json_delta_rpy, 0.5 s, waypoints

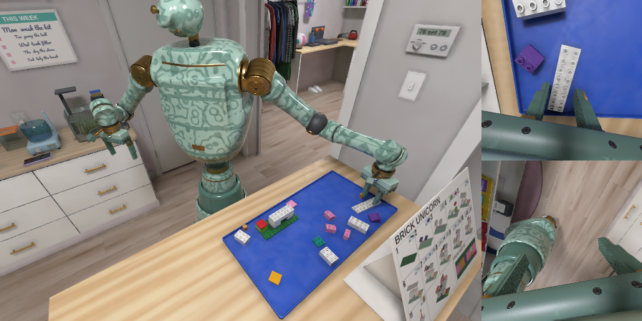R 241 -336 148, -3 0 -100, 0 -100 0, 110. L 110 695 51, 0 0 -100, -73 -68 0, 37. Base. Camera 826 426 686, -76 -27 -60, -32 95 -3

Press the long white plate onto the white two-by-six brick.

{"right": {"position": {"x": 0.0, "y": -0.1, "z": 0.0}}, "left": {"position": {"x": -1.4, "y": 0.1, "z": -15.3}, "rotation": {"roll": 0.2, "pitch": 0.1, "yaw": 0.0}}, "base": {"forward": -0.1, "left": 0.0, "turn_left": 0.0}}
